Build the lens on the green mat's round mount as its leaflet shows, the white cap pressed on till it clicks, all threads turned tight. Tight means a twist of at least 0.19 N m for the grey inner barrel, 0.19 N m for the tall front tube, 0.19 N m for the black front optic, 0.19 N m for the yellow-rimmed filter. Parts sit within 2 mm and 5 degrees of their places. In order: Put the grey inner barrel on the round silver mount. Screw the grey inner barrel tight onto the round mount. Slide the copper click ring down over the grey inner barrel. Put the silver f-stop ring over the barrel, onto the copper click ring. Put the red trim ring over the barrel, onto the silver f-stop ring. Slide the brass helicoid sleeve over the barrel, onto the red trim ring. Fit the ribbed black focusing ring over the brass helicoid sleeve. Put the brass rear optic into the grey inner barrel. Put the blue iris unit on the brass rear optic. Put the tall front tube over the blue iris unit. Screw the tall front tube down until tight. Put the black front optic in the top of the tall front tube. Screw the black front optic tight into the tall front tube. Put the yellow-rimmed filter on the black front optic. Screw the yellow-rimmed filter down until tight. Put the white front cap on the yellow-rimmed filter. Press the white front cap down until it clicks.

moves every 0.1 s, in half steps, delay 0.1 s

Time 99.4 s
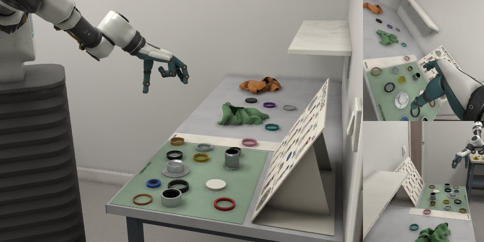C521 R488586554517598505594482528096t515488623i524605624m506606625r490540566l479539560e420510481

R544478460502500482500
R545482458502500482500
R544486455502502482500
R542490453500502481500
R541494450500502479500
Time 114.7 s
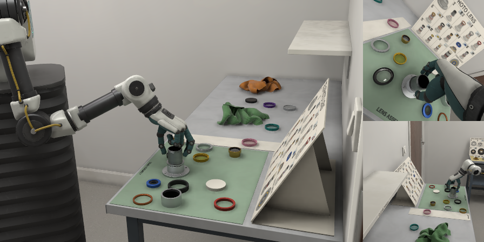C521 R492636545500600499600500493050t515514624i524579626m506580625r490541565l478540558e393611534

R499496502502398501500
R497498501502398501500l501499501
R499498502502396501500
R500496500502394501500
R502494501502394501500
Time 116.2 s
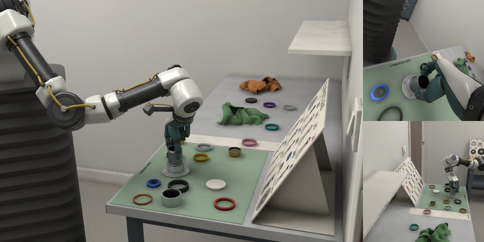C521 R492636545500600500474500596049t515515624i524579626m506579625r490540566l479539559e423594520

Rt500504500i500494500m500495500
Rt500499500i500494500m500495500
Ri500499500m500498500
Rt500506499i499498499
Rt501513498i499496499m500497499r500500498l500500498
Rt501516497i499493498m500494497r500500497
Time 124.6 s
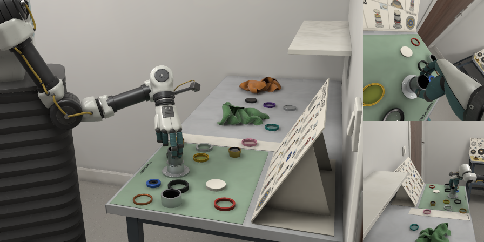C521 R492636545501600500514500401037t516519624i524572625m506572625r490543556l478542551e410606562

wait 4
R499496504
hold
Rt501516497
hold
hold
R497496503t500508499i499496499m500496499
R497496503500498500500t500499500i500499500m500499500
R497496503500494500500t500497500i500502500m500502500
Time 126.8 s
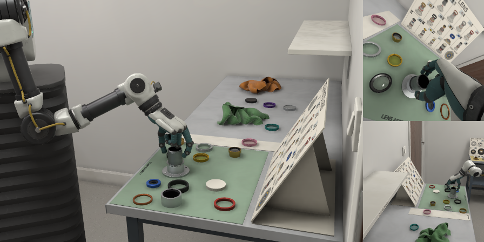C521 R492636546499600500597500474052t516513624i524580625m506580626r490541563l478539559e393612541

R497498501502396501500r500499501
R497496501502398501500r500499501
R499496502502396501500
R500496500502396501500
R500498500499394502500
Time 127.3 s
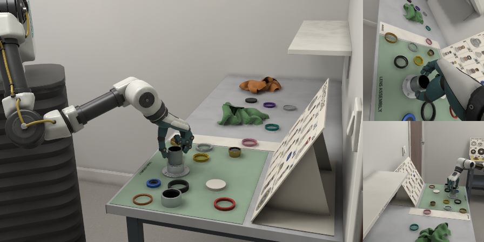C521 R492636546500600500577500563051t515514624i524580625m506580626r490541565l479539560e398601512

R500496500499392502500
R501494503502394501500
R499494502502406501500
R499496502501422503500
R497496501501450503500
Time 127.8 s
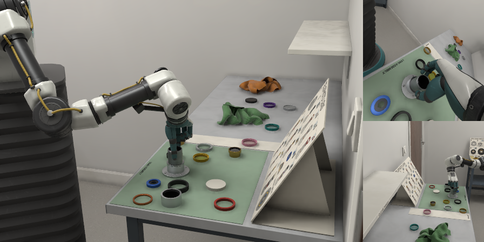C521 R492636546501600500496500600051t515514624i524580625m506580626r490540566l479539560e418595515

hold
hold
R498496499498500499500
hold
hold
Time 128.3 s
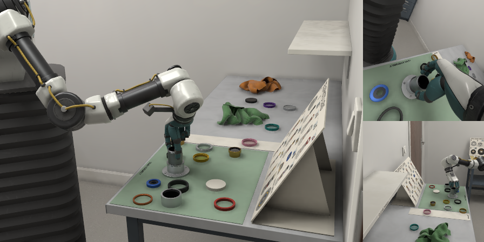C521 R492636546500600500473500596051t515514624i524580625m506580626r490540566l479539560e423594520

hold
hold
hold
R498498499
hold
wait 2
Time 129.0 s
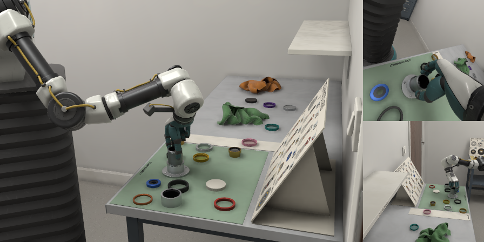C521 R492636546500600500473500596051t515514624i524580625m506580626r490540566l479539560e424594521

Rt500505500i499495500m500494500
hold
Ri500495500m500494500
R497496501t500504500i500495500m500494500
Rt500504500i500495500m500494500
Rt501500500i500499500m500499499
Rt501505499i500498499m500497498l500500499
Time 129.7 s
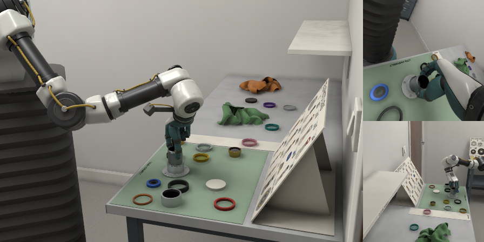C521 R492636546500600500473500596040t515518625i524574626m506573626r490540566l479539560e424594521

Rt501511498i499496499m500495498r500500497l500500498
Rt501515497i499493499m500493498l501500497
Rr500500497
R497496501500510500500t501514498i499492499m500492498r500500497l501501497
R497496501500532500500
R497496501500558500500r500500497l500500498
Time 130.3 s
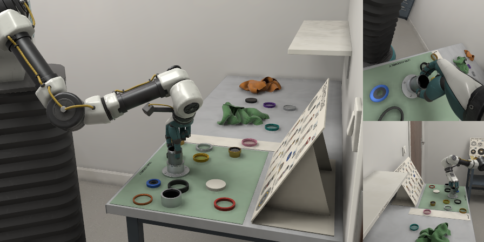C521 R492636546500600500479500598038t515520624i524573625m506572625r490540561l479539556e423594520

R497496501500586500500r500500497l500500498
R497496501500602500500
R497496501501608498500t502514497r500501497l500501498
R497498501499608497500
R497498501499606497500
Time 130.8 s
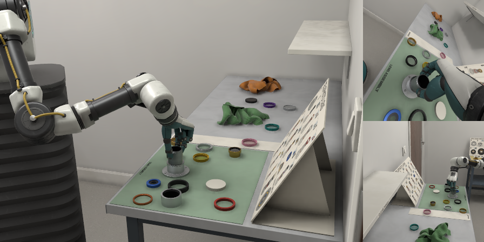C521 R492636545499600500557500582037t514520624i524573626m506573626r490541558l479540553e405597508

R497496503500606500500r499501499l500501499
R499496504500608500500
R499498502498608499500
R499496502498608499500r500502499l500501499
R499498502497612501500
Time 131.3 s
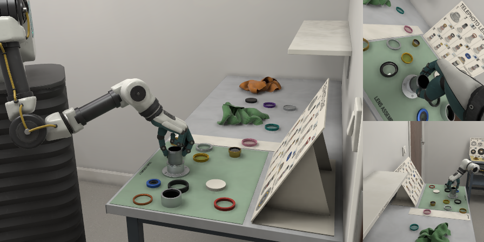C521 R492636545500600501600500500037t514520624i524573626m506573626r490542556l478541552e392609527

R499498502497614501500
R499496504497614501500
R499496504497612501500
R499498504497610501500
R499496504497596501500
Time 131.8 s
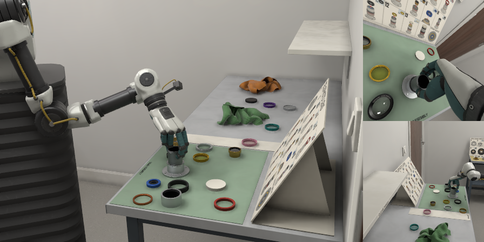C521 R492636545501600501553500415037t514520624i523572626m506572625r490543556l478542551e400610556

R497496501499576502500
R497496501499544502500
R499496502499516502500
hold
R497496503
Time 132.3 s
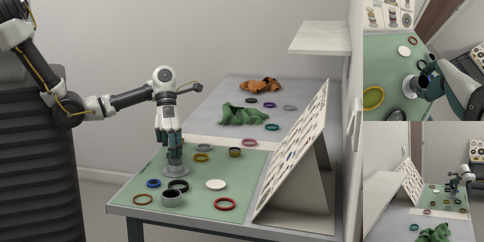C521 R492636545500600500511500401037t514519624i523572626m506572625r490543556l478542551e411606562

Rt503511498i500495499m500494499
Rt501504500i500498500m500498500
R499496502500498500500t499499500i500501500m500501500
R499496502500494500500t499497500i499503500m500503500
R497496501500486500500t500495500i499505500m500505500
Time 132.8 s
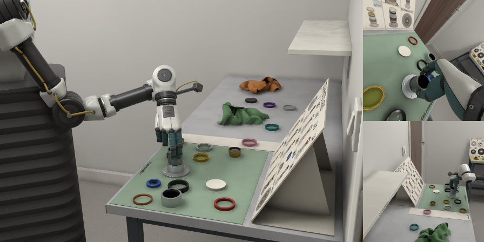C521 R492636545500600500512500401040t514518624i524574626m506573626r490543556l478542551e411606562

R497498501500464500500t501494500i500507500m500507500r500498504l500498504
R497498501500440500500t501497500i500504500m500505499r500499503l500499503
R497498501500416500500m500502499r500498507l501498506
R497496501500402500500r500499504l501500503
R497496501500392500500r500500504l500500503
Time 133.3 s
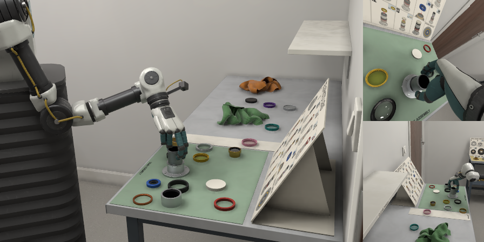C521 R492636546499600500558501419051t514513624i523580626m506580625r490541561l478540556e403609559

R498496499501392498500r500500502l500500502
R498496499501392498500r500500502
R499496502501392498500r500500502
R499496504500394500500r500500502l501500501
R499498502502396501500r500499501
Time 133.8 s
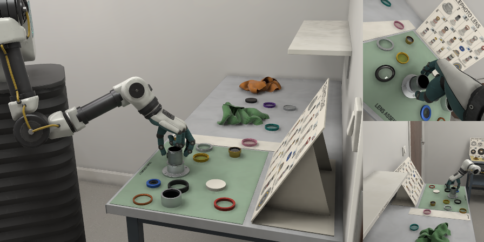C521 R492636545500600499600500503051t515513624i523580626m506580625r490541565l478540558e392611534

R499498502502398501500r500499501
R497496501502398501500l500499501
R499496502501396503500
R500496500501394503500
R502496501502392501500
